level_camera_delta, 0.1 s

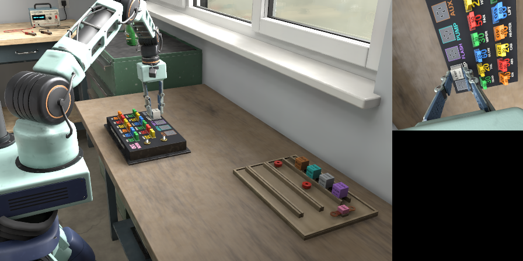R -156 567 1445, 4 100 1, -91 4 -41, 31. Base. Camera 645, 0 41 91, 100 0 0

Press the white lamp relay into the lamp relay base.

R500500500500500500512 B500500500
